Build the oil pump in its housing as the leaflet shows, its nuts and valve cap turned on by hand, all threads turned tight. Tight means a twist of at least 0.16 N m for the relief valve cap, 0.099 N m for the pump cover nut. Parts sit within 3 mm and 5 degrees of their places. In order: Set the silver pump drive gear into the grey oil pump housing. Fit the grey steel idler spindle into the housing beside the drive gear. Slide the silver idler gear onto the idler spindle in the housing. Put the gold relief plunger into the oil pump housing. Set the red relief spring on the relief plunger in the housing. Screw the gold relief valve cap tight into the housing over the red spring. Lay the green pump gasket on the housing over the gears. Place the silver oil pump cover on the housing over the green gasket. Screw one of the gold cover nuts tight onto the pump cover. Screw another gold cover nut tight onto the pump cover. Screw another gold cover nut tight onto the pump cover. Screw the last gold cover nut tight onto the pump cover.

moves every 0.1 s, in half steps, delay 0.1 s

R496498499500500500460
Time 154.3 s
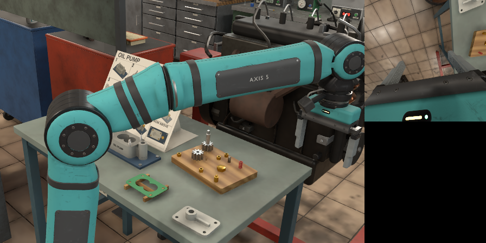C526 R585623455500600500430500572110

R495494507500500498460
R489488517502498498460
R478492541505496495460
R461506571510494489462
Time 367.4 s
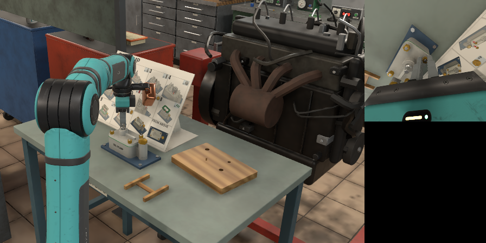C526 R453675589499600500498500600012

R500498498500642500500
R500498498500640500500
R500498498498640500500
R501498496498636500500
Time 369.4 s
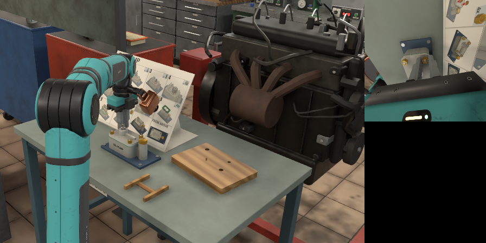C526 R453675589500600499552501586017

R500496498502368500500
R500496498500368500500
R500498498500368500500
R500496498502368500500
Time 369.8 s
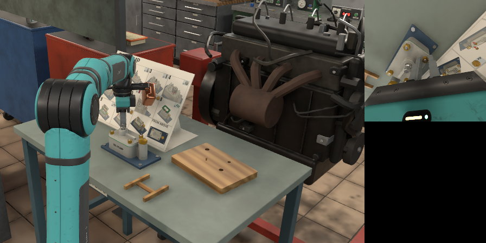C526 R454675589500600500476500597017

R501496496502366500500
R501496496502366500500
R501498496500366500500
R498498498500370500500
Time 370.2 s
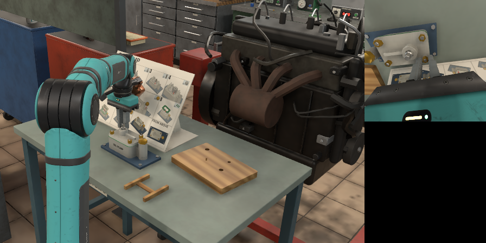C526 R454675589500600500414500551017

R500498498500404500500
R500496498502446500483
hold
R500496498500496500500
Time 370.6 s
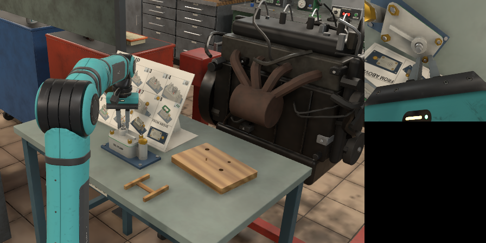C526 R454675589500600500400500493017

hold
R500496498500504500500
R500496498500536500500
R500496498500580500500
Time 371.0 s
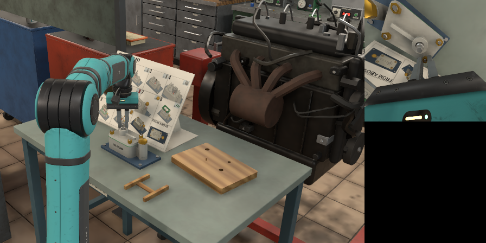C526 R453675589500600500400500491012

R500496498500616500500
R500496498500632500500
R500496498500634500500
R500496498500636500500
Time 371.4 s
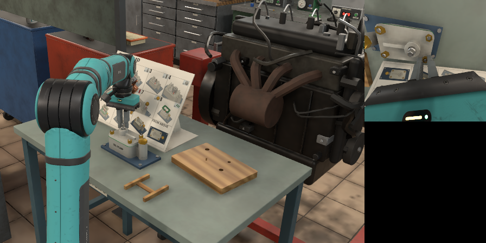C526 R454675589500600500411500545012

R500496498500636498500
R500496498500636498500
R500496498500636498500
R500496498500636500500
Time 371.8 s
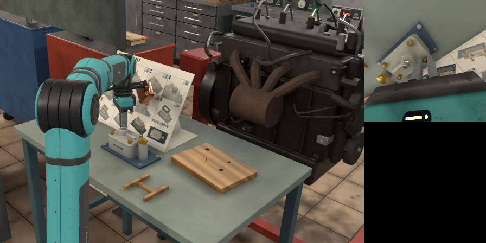C526 R454675589500600500471500596012

R500496498500636500500
R500496498500636500500
R500496498500636500500
R500496498500636500500
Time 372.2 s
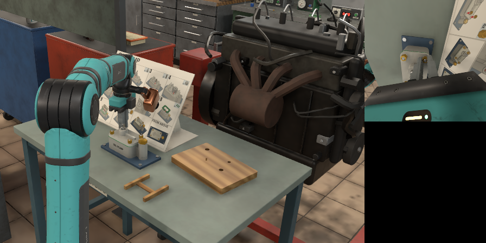C526 R454676589500600500548500587012

R500496498500626500500
R500496498500586500500
R500496498500544500500
hold
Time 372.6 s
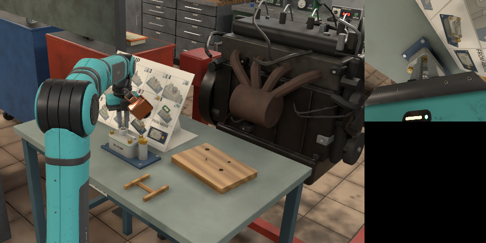C526 R453675589500600500594500534013

R500498498500504500500
hold
R500498498500502500510
R500498498500502500504
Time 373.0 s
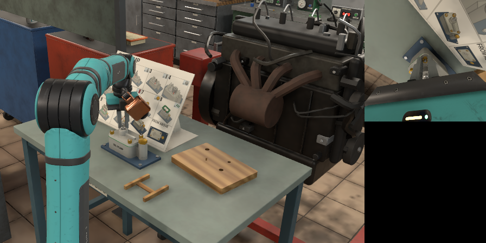C526 R453675589500600500596500528013

hold
R501488496
R501476496
R501448496
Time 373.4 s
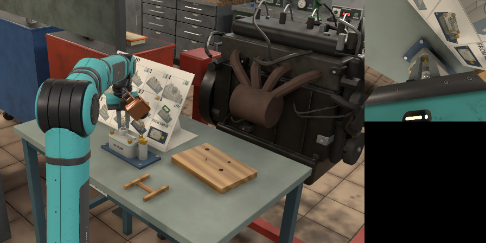C526 R454675589500600500596500527017

R498418498
R498398486502488500500
R497394465502472500540
R494410432500444500540
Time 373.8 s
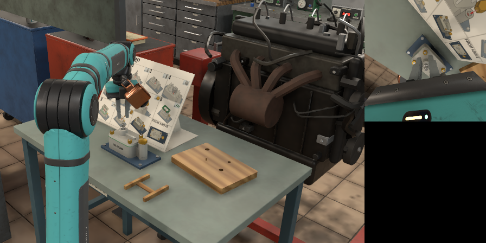C526 R453662588500600500595500530017

R491432400500416500540
R489452385500402500530
R491464385500402500500
R494472408500422500500
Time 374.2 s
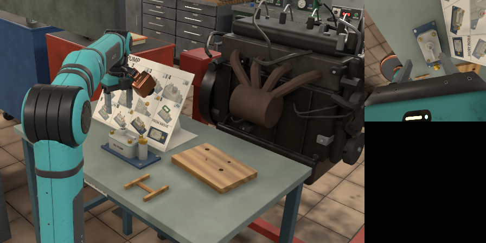C526 R452651572500600500571500570070

R496482435500444500500
R498488461500468500500
hold
R499496492
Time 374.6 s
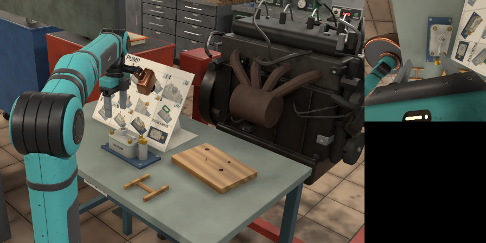C526 R451648562499600500545500589070

hold
hold
hold
hold
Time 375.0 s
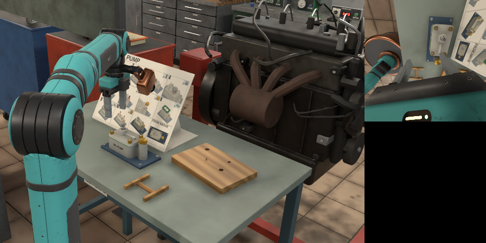C526 R451648562500600500544500590070

hold
hold
hold
hold
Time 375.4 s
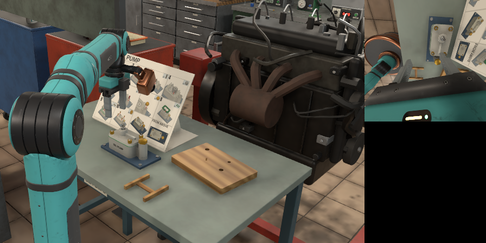C526 R451648562500600500545500590070

done
